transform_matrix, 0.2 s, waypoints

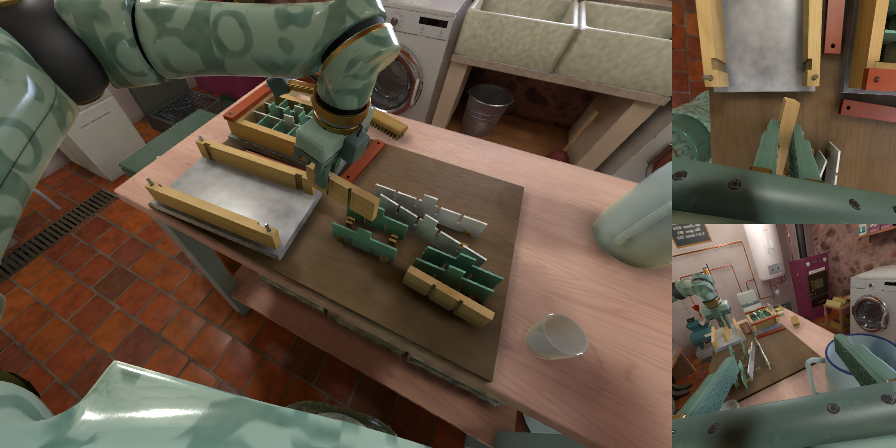R 422 -484 275, 58 80 -13, 81 -59 0, 110. L 473 107 144, 9 19 -98, 91 -42 0, 13. Base. Camera 155 16 460, 58 13 -81, 22 -97 0
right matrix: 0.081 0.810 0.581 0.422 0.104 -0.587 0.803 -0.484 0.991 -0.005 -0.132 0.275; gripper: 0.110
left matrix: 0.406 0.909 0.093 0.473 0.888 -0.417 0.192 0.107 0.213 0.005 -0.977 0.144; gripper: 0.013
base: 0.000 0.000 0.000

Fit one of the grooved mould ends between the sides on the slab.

right matrix: 0.083 0.813 0.576 0.423 0.108 -0.582 0.806 -0.484 0.991 -0.005 -0.136 0.275
left matrix: 0.654 0.742 0.146 0.478 0.725 -0.670 0.158 0.125 0.215 0.002 -0.977 0.180; gripper: 0.000
base: 0.000 0.000 0.001
